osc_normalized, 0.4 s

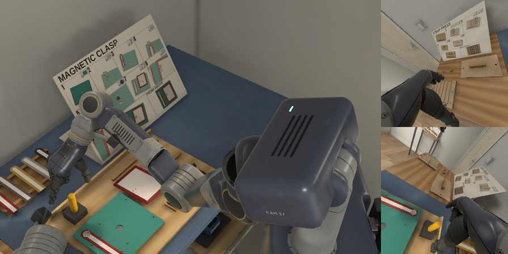R 515 -448 123, 5 7 -100, 70 71 9, 66, tips 15 -8 124, 15 103 124, 6 43 74, -10 40 66, -21 39 60. L 547 -42 267, 0 0 -100, -100 0 0, 96, tips 15 12 123, 21 -106 124, 4 -106 125, -13 -107 122, -28 -104 102. Base. Camera 206 420 1167, 0 -73 -69, -100 0 0

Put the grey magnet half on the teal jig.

[-0.238, -0.136, -0.044, -0.006, 0.001, -0.072, 0.26, 0.004, 0.093, -0.098, -0.003, -0.101, -0.077, 0.000, 0.000, 0.000, 0.000, 0.000, 0.000, 0.000, 0.000, 0.000, 0.000, 0.000, 0.000, 0.000, 0.000, 0.000, -1.00, 0.000, 0.000, 0.000, 0.000, 0.000, 0.000, 0.000, 0.000, 0.000, 0.000, 0.000, 0.000, 0.000, 0.000, 0.000, 0.000, 0.000, 0.000]
